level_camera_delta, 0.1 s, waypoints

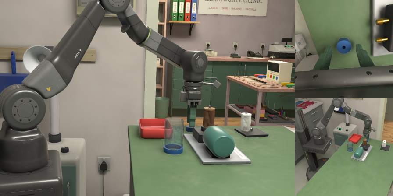R 171 316 1207, 0 100 0, 2 0 -100, 52. Camera 352, 1 19 98, 100 -3 0

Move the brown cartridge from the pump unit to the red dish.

R501455499500501500500
